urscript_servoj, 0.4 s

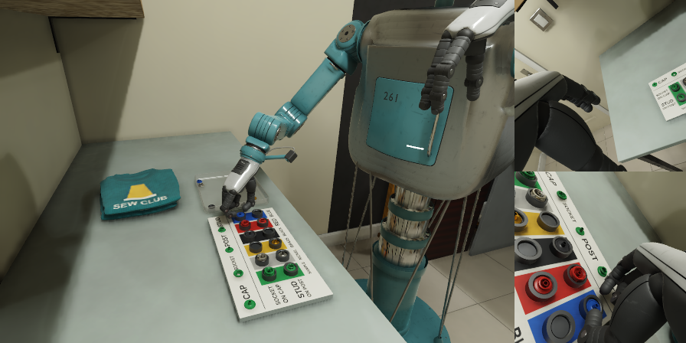R joints 35 24 -40 98 19 -69 29, 538 -135 22, 3 1 -100, 97 23 3, 12, tips 17 27 107, 17 66 108, 7 44 74. L joints 90 55 -48 136 77 -109 70, 398 222 349, 0 0 -100, -100 0 0, 96, tips 15 12 123, 21 -106 124, 4 -106 125. Torso joints 326. Base. Camera 866 431 429, -51 -76 -41, -83 56 0
servoj([0.6143, 0.4191, -0.7064, 1.7075, 0.3275, -1.2120, 0.5080]) # right
rq_move(222) # right
set_thumb([0.017, 0.027, 0.107]) # right
set_index([0.017, 0.066, 0.108]) # right
set_middle([0.007, 0.044, 0.074]) # right
servoj([1.5764, 0.9593, -0.8362, 2.3709, 1.3363, -1.9108, 1.2167]) # left
rq_move(0) # left
set_thumb([0.015, 0.012, 0.123]) # left
set_index([0.021, -0.106, 0.124]) # left
set_middle([0.004, -0.106, 0.125]) # left
set_torso([0.326])
set_base([0.000, 0.000, 0.0000])

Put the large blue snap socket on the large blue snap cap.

servoj([0.5882, 0.6287, -0.6649, 1.8242, 0.5983, -1.1429, 0.3368]) # right
rq_move(221) # right
set_index([0.017, 0.066, 0.107]) # right
servoj([1.5787, 0.9589, -0.8351, 2.3696, 1.3383, -1.9122, 1.2163]) # left
